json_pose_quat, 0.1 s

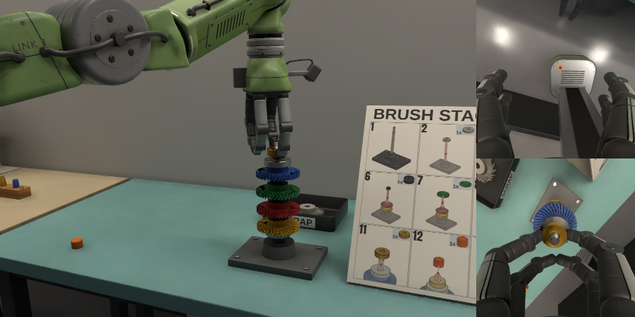R 500 -517 204, 0 0 -100, -96 -29 0, 26, tips 18 -22 146, 18 20 146, -18 6 140, -18 -6 141. L 345 177 166, 0 0 -100, 0 -100 0, 126, tips 18 74 147, 18 -74 147, -18 -74 147, -18 74 147. Base. Camera -233 -551 360, 97 11 -23, 11 -99 -4
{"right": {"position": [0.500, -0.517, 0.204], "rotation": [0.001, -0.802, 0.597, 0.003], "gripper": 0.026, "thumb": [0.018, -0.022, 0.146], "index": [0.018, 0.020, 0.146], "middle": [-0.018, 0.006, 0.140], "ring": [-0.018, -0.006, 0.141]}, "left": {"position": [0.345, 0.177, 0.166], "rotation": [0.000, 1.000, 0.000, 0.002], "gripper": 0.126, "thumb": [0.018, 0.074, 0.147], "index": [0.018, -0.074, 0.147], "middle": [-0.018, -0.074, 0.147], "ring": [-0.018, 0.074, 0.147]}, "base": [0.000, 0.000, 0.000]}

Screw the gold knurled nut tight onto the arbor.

{"right": {"position": [0.509, -0.517, 0.205], "rotation": [-0.001, -0.627, 0.779, 0.000], "gripper": 0.011, "thumb": [0.018, -0.002, 0.138], "index": [0.018, -0.007, 0.134], "middle": [-0.018, -0.005, 0.135], "ring": [-0.018, 0.005, 0.136]}}
